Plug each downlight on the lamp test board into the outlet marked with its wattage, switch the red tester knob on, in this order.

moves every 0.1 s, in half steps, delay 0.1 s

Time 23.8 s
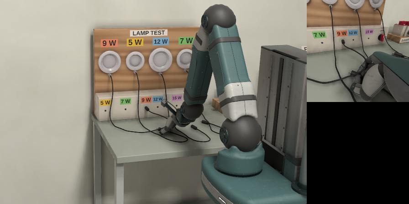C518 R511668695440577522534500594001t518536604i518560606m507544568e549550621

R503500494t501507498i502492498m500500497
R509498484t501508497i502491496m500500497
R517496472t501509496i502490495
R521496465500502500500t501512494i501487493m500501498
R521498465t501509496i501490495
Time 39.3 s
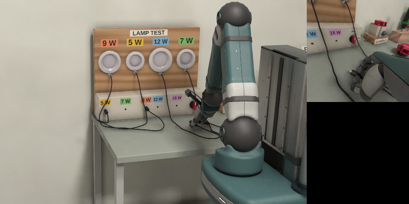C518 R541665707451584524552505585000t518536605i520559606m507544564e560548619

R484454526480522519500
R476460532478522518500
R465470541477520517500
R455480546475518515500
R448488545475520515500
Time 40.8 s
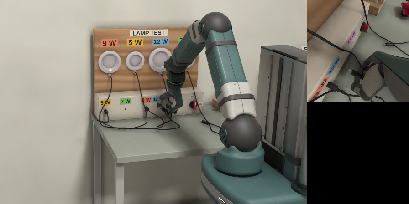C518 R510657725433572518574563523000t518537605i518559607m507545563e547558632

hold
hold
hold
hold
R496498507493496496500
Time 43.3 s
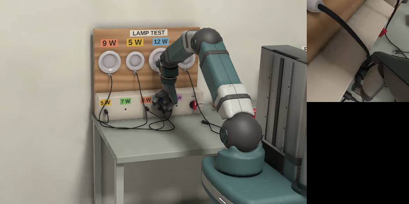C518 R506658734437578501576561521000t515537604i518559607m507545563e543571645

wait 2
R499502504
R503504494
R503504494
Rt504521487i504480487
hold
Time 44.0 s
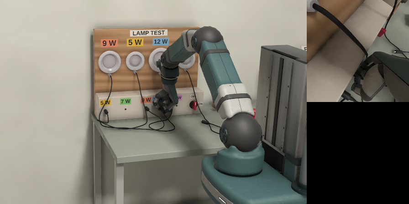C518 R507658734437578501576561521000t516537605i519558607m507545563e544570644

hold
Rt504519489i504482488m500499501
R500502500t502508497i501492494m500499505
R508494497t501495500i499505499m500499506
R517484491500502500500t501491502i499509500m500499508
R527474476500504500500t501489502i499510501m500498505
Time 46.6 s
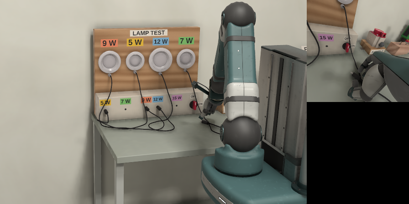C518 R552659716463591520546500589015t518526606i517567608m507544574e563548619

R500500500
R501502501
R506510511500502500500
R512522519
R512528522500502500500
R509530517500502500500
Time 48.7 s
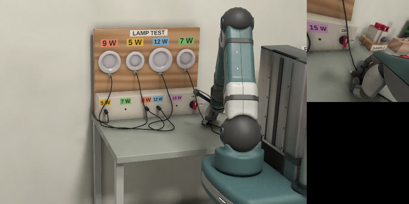C518 R555668721464591520548500588005t518533606i518561607m507544574e564553628

Rt501509496i502490495m500500497
Rt501505498i501494498m500500497
Rt500501500i500498500m500500497
Ri500498500m500500497
Rm500500497
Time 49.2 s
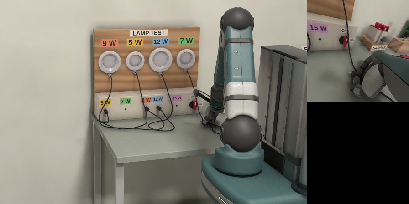C518 R555668721464591520548500588002t518534606i518558607m507544568e564553628

hold
R499500501499502501500t500502499i500497499m500500501
R500488503496508507500t501508496i502491496
R499472504494516516500t502515492i503485491m500500501
R500460506490524520500t503521487i504480486m500501498
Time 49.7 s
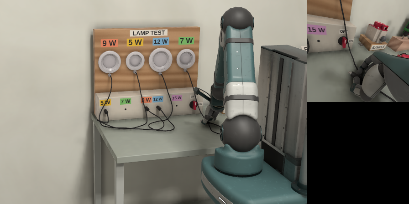C518 R555666721461590520551503586002t517534606i519558608m507544568e564553627

R499458504488526522500t503520488i504481487m500500497
R490456507485526522500t503517491i503484490m500500497
R475458507484524520500t502512494i502488493m500500497
R449462508482518519500t501510495i502490494
R425470507479512516500t501511494i502488493m500501498
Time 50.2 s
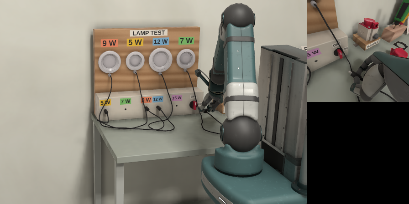C518 R551655722448584519566525571001t518535606i518557608m507544564e563549622

R405480505478506515500
R395486504478504512500t502514493i503486492
R391490500481506512500t502516491i504484490
R391492495482508511500t502518490i504483488
R392496485484512512500t502520488i504481486
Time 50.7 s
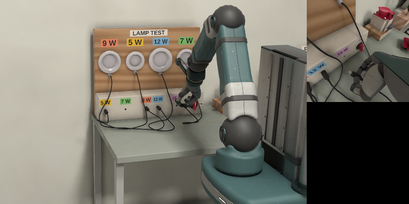C518 R526650723439579508566545559002t518535606i518557608m507545562e556551624

R392500479484518512500t503522486i505479484
R393504475485522513500
R393504472485524513500t503518489i504482487
R395504469486524512500t502514492i503485490m500501499
R395506472485524511500t501510495i502489493
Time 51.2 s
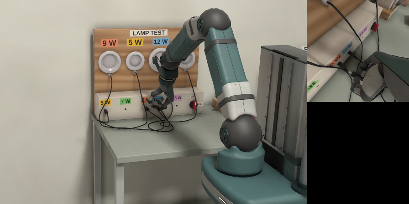C518 R498651717432573508569560539001t517535606i518557608m507545562e546554626

R401516480486522509500
R413526494489520506500m500499501
R441532508493512505500
R470532518
R489520515500502500500
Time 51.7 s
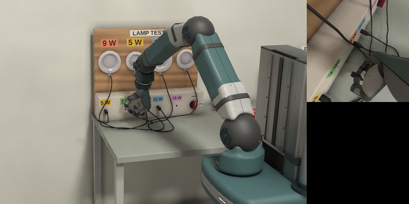C518 R477656716430570513571567522002t517535606i518557608m507545562e535560630

hold
hold
hold
hold
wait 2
R495500512499500499500
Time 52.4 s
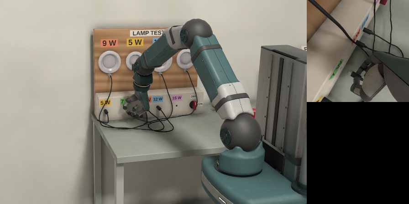C518 R477658717430570513571567522002t517535606i518557608m507545562e534563632

R491502522497498497500
R491502524497498497500
R494500519
R496500513
R496500510
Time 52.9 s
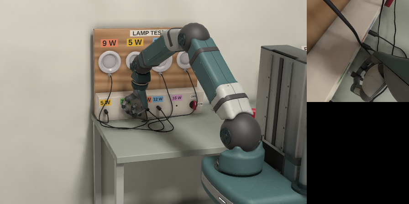C518 R475658721431571511572567521002t517535606i518557608m507545562e532567636

R496500510
R496500510
hold
Rt502512493i503487491
Rt502515492i503485490
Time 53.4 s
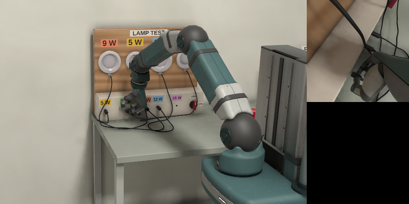C518 R474658724431571511572567521002t517535606i518557608m507545562e531569637

Rt502514492
Rt501510495i502489493
Rt501512494i502487492
R497500503499500499500t501511494i502488492
R496498507t501510495i502489493
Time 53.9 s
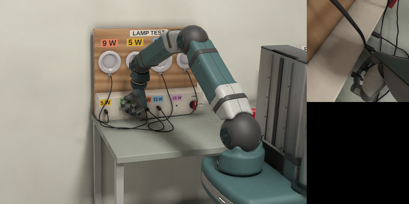C518 R474658724430571511571567521002t517535606i518557608m507545562e531569637

R493496513t501511495i499488492
R491494516501500501500t503513493i498485490
R495500512t504515492i504484489
Rt504517490i504482487
Rt505519489i505480485
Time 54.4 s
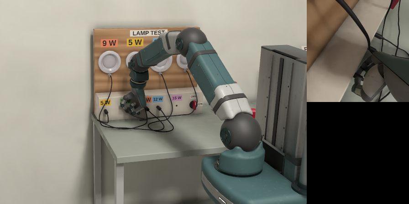C518 R474658725431571511572567520001t515535605i518558608m507545562e531570639

Rt505521487i505478483
hold
R497498503t506521487
R499498499
R500500497
hold
Rt504519489i504480485
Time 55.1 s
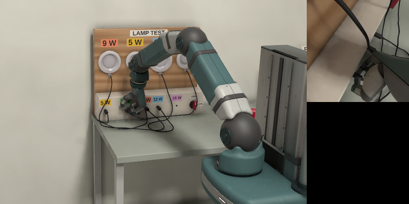C518 R474658725431571511572567520001t516535606i519557608m507545562e531570638

Rt504515492i504483489m500501499
Rt503511495i502487492
Rt503509496i502489493
R500498500
Rt503511494i502487491m500499501
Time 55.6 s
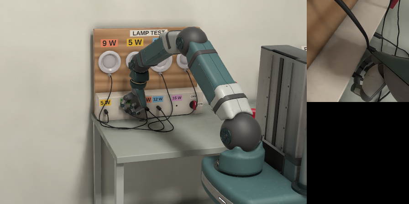C518 R474658725431571511572567520002t517535606i520557609m507546561e531570638

Rt503510495i503489493
R500500500t502508497i502491495
Rt500502499i500497499m500501499
Rt499499500i498501500
R499500501t500496500i499503500
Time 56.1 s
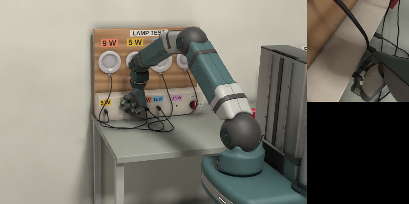C518 R474658725431571511572567521002t516535606i519558609m507546562e531570638

Rt500494500i499506499m500500501
Rt500491501i498510499m500498506
Rt501495500m500498507
Rt501498500i499504499m500500506
R503498500m499500506
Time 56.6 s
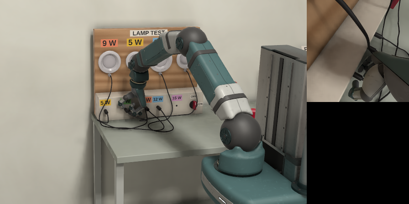C518 R474658725431571511572567521016t516526606i517569608m507544567e531570638

R511490497500502500500i500499500m499500505
R521480489m500499504
R530474476500502500500
R541472464
R562472454506502503500m500500501
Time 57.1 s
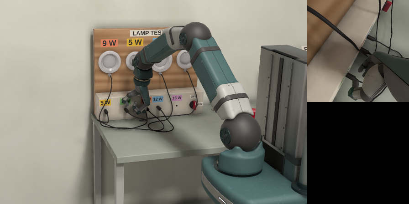C518 R477655723431571512572567520015t517526606i517568608m506544573e533566635

R583476454513500504500
R599480469520500505500
R608486488524500503500
R613494501528500502500
R615500511530502500500
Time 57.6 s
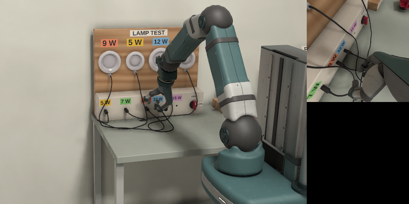C518 R499649714429566522570566529015t517526606i517568608m506544574e546551621

R614506521531504499500
R612512529531504496500
R608518539531504493500
R605522548532506492500
R600524554531506490500
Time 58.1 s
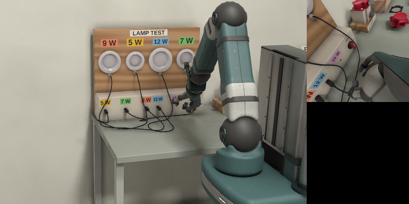C518 R530651722431558543572552545015t517526606i517568608m506544574e556548619

R589522554528504490500
R570518548522504491500
R551514536515504492500
R526508519
R510502507
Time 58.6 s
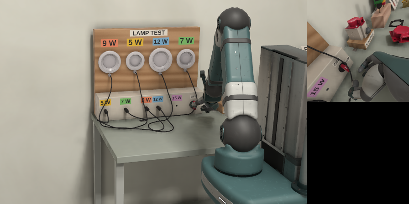C518 R547655733437554556577537552015t517526606i517568608m506544574e561553628

hold
hold
hold
R500500503
R495504517500498500500
R490510534
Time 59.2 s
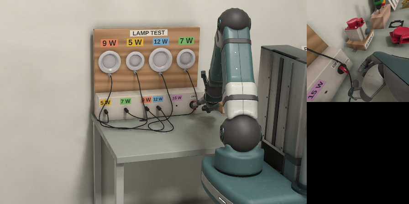C518 R548655734437553557578537551015t517526606i517568608m506544574e561554629

R486512544
R486512544500498500500
R487510537
R491510530
R495506517
